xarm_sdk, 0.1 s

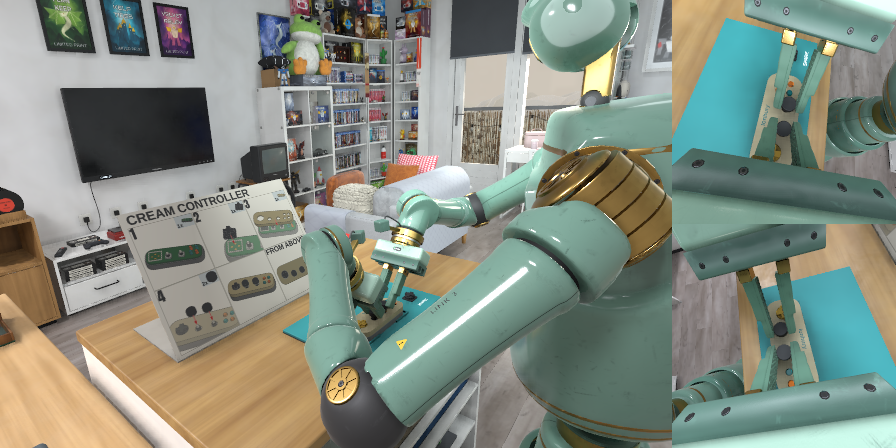R 396 27 918, 12 61 -78, 98 -19 1, 19. L 405 67 915, -13 -60 -79, -98 20 1, 19. Base. Camera 112 721 1317, 47 -83 -29, -88 -48 -4
right.set_servo_cartesian([395.9, 27.0, 918.0, 179.6, -38.3, 79.1])
right.set_gripper_position(147)
left.set_servo_cartesian([404.6, 67.3, 915.4, 179.4, -37.8, -101.0])
left.set_gripper_position(149)
base.move(0.0, 0.0, 0.0)

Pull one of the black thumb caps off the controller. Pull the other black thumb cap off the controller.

right.set_servo_cartesian([396.4, 26.6, 927.7, 179.9, -38.4, 79.0])
right.set_gripper_position(0)
left.set_servo_cartesian([403.8, 64.6, 906.1, 179.2, -37.5, -100.8])
left.set_gripper_position(0)
base.move(0.0, -0.1, 0.0)
